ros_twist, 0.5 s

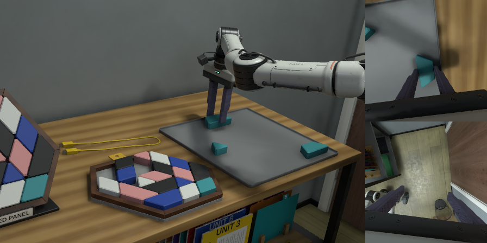R 483 -473 226, 0 0 -100, 0 -100 0, 128. L 594 329 35, 0 0 -100, 95 32 0, 46. Base. Camera -821 1101 692, 83 -39 -39, -37 -92 11

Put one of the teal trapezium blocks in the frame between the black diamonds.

right_twist: {linear: {x: 0.000, y: 0.000, z: 0.000}, angular: {x: 0.00, y: 0.00, z: 0.00}}
right_gripper: {position: 0.128}
left_twist: {linear: {x: -0.004, y: 0.004, z: 0.060}, angular: {x: 0.00, y: 0.00, z: -0.05}}
left_gripper: {position: 0.036}
cmd_vel: {linear: {x: 0.000, y: 0.000}, angular: {z: 0.000}}
